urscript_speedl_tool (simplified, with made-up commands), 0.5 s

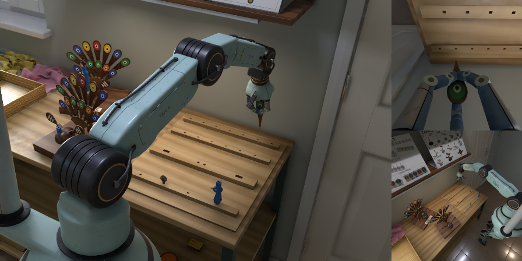R 253 764 1278, 14 95 28, -55 -16 82, 0, tips 0 -5 145, 5 3 145, -10 6 145. Base. Camera 919, 2 56 83, 100 -3 0

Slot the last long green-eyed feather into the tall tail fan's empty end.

speedl(in_tool([0.138, 0.096, -0.108, -0.17, 0.16, 0.06]), a=5)
rq_move(216)
set_thumb([0.000, 0.000, 0.000])
set_index([0.000, 0.000, 0.000])
set_middle([0.000, 0.000, 0.000])
set_base([0.000, 0.000, 0.000])
